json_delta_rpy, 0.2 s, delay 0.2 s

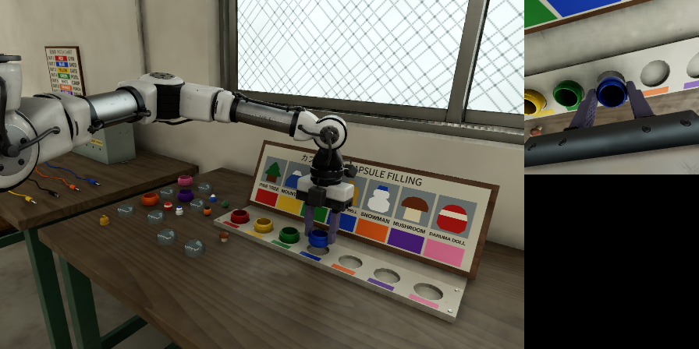R 740 -225 51, -7 -1 -100, 2 -100 1, 45. Base. Camera 137 -526 416, 75 58 -33, 62 -79 2

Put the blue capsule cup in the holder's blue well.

{"arm": {"position": {"x": 0.6, "y": -0.5, "z": -0.2}, "rotation": {"roll": -0.1, "pitch": -0.3, "yaw": 0.0}, "grip": 0.38}}
